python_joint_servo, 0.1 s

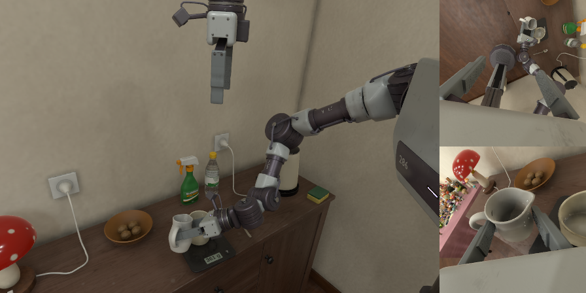R joints 56 29 -122 85 41 -54 -77, 625 -149 142, 90 4 -44, -11 -94 -32, 71. L joints 150 -16 -146 73 -16 74 -159, 511 -66 620, 0 0 -100, 0 -100 0, 104. Torso joints 920. Camera 443 465 754, 11 -89 -44, -99 -14 5
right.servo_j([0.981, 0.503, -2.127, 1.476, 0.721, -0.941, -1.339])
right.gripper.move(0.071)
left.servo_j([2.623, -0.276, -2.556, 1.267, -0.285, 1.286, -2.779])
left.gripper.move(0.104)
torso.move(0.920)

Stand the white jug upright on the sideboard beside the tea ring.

right.servo_j([0.980, 0.405, -2.071, 1.282, 0.497, -0.915, -1.327])
right.gripper.move(0.056)
left.servo_j([2.623, -0.275, -2.555, 1.268, -0.285, 1.285, -2.779])
